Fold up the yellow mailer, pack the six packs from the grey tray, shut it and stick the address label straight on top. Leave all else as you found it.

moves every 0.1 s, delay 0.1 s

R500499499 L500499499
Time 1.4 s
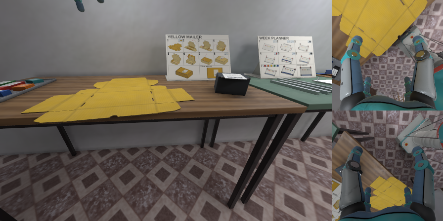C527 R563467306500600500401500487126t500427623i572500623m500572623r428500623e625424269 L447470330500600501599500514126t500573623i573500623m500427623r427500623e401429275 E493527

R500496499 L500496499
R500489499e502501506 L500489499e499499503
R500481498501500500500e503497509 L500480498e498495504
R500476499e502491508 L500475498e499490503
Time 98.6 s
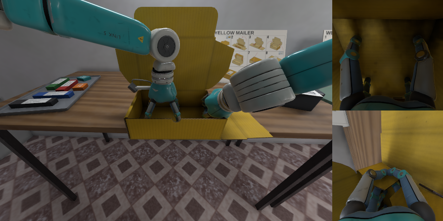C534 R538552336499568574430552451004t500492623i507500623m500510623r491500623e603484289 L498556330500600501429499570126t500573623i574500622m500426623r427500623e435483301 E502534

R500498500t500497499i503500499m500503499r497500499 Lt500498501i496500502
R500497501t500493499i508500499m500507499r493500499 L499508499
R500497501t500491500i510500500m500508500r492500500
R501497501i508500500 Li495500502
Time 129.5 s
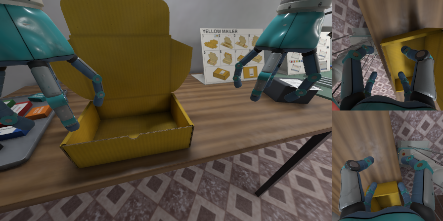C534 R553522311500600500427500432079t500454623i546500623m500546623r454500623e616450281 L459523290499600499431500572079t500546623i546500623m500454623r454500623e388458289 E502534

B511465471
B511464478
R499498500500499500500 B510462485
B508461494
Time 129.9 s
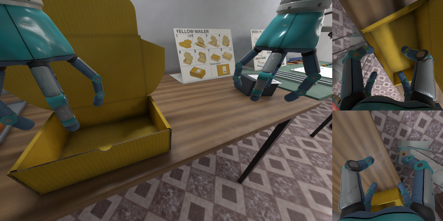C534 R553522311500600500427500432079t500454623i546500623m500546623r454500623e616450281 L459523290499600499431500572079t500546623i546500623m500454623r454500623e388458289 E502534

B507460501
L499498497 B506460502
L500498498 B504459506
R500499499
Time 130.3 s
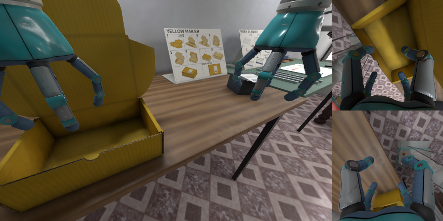C534 R553522311500600500428500431079t500454623i546500623m500546623r454500623e616449281 L459523290499600499431500572079t500546623i546500623m500454623r454500623e388458289 E502534

hold
hold
hold
hold
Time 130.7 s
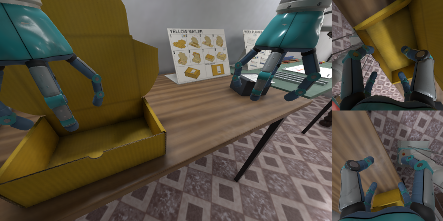C534 R552522311500600500428500431079t500454623i546500623m500546623r454500623e616450281 L459523290499600499431500572079t500546623i546500623m500454623r454500623e388458289 E502534

hold
hold
hold
hold
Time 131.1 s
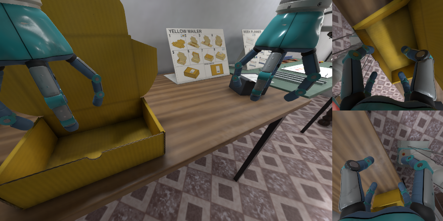C534 R552522311500600500428500431079t500454623i546500623m500546623r454500623e616450281 L459523290499600499431500572079t500546623i546500623m500454623r454500623e388458289 E502534

B500500500 E502500
E518501
E548502
R497499500500499500500 L498499499 E581504
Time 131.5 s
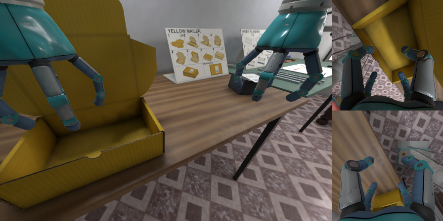C534 R554522310500600500426500432079t500454623i546500623m500546623r454500623e617450279 L461523291499600499432500574079t500546623i546500623m500454623r454500623e390458291 E503534

R497499501 L497499499500499500500 E605505
L499498498 E612505
L501498498 E600504
R501499498 L501499500500501500500 E570503
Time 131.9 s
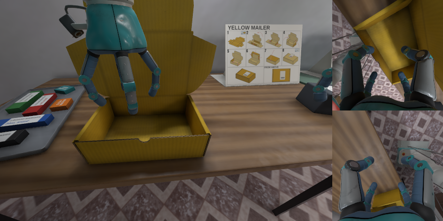C535 R581522284500600500406500465079t500454623i546500623m500546623r454500623e627449231 L487522302499600500465500594079t500546623i546500623m500454623r454500623e421458329 E526535

hold
R500499498500501500500 L501499499
hold
hold
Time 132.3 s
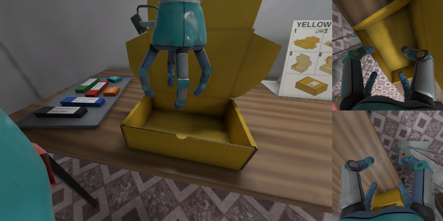C536 R591521263500600500401500489079t500454623i546500623m500546623r454500623e624449201 L505522303499600500489500599079t500546623i546500623m500454623r454500623e448458345 E539536

hold
hold
L499494499500502500500
L498473500500512500500
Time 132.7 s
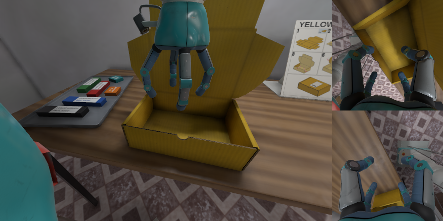C536 R592521262500600500401500490079t500454623i546500623m500546623r454500623e624449200 L506522303499600500490500599079t500546623i546500623m500454623r454500623e449458346 E540536

L496452502500522500500
L487447506500526500500
L475453512500527500500
L464460518500527500500
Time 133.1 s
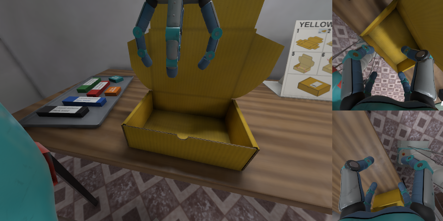C536 R592521262500600500401500490079t500454623i546500623m500546623r454500623e624449200 L503506304499600500517500599079t500546623i546500623m500454623r454500623e443449345 E540536

L458464521500527500500
L456466522500528500500
L456466522500528500500
L456467523500528501500
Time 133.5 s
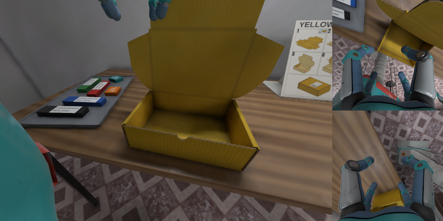C536 R592521262500600500401500490079t500454623i546500623m500546623r454500623e624449200 L486489313500600500555500583079t500546623i546500623m500454623r454500623e419442339 E540536

L456471523500528501500
L455484523500528500500
L454499523500527500500
L454513523500527501500
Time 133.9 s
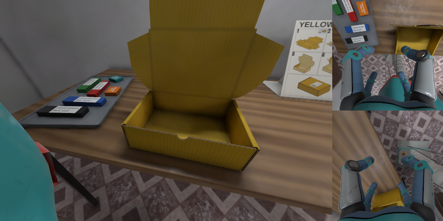C536 R592521262500600500401500490079t500454623i546500623m500546623r454500623e624449200 L466478324500600500585500553079t500546623i546500623m500454623r454500623e395439325 E540536

L454524523500528501500
L454528524500528500500e472497458
L453528524500528500500
L456529522500528500500
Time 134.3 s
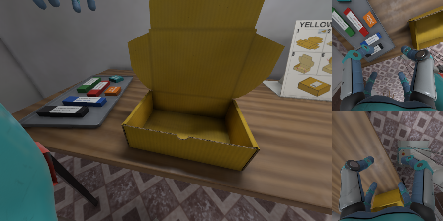C536 R592521262500600500401500490079t500454623i546500623m500546623r454500623e624449200 L446488334500600500599500515079t500546623i546500623m500454623r454500623e380437305 E540536

L460533520500528500500
L471540515500528500500
L483547508501528500500
L492553504501528500500
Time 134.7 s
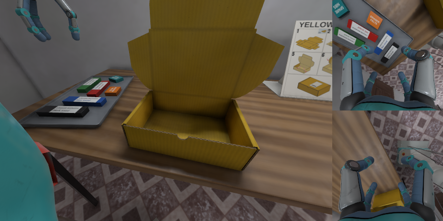C536 R592521262500600500401500490079t500454623i546500623m500546623r454500623e624449200 L429503343500600499596500474079t500546623i546500623m500454623r454500623e376436296 E540536

L498557501500528500500
L500559499500528500500
L500554499500525500500
L500532499500515500500
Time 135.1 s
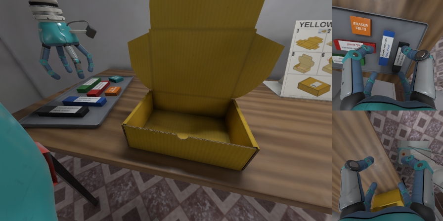C536 R592521262500600500401500490079t500454623i546500623m500546623r454500623e624449200 L427529344500600500577500436079t500546623i546500623m500454623r454500623e379438305 E540536

L500509499
L500499499501501499500
hold
L499498499500500500500
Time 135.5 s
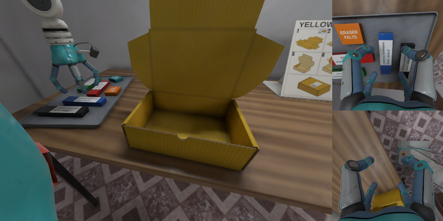C536 R592521262500600500401500490079t500454623i546500623m500546623r454500623e624449200 L427537344500600500567500426079t500546623i546500623m500454623r454500623e381440309 E540536

hold
L499501500
L495511502
L490521504500501500500
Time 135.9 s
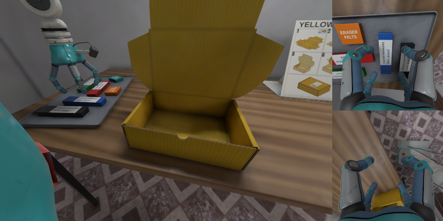C536 R592521262500600500401500490079t500454623i546500623m500546623r454500623e624449200 L427538344500600500567500426079t500546623i546500623m500454623r454500623e381440309 E540536

L490524504
L492523502500501500500
L495520500
L498517500
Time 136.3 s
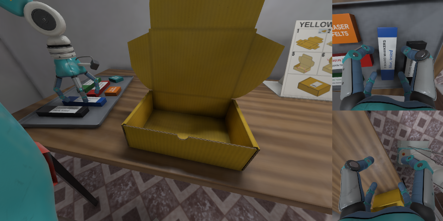C536 R592521262500600500401500490079t500454623i546500623m500546623r454500623e624449200 L423548345500600500566500425079t500546623i546500623m500454623r454500623e383443313 E540536

L500509500
hold
L500499499
hold
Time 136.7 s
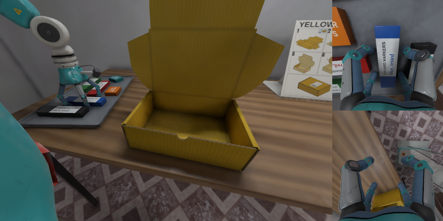C536 R592521262500600500401500490079t500454623i546500623m500546623r454500623e624449200 L423553345500600500566500425079t500546623i546500623m500454623r454500623e384446316 E540536

Lt500496500i496500500m500504500r504500500
Lt500495500i495500500m500505500r505500500
Li495500500
Lt500495500i495500500m500505500r505500500
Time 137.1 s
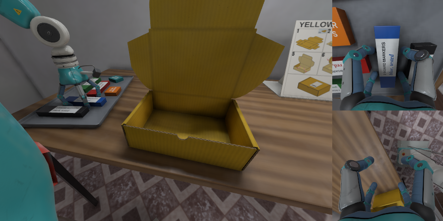C536 R592521262500600500401500490079t500454623i546500623m500546623r454500623e624449200 L423553345500600500566500425074t500544624i544500623m500456623r456500623e384446316 E540536

Lt500495500i495500500m500505500r505500500
Lt500495500i495500500m500505500r505500500
Lt500494500i495500500m500505500r505500500
Lt500494500i495500500m500505500r505500500
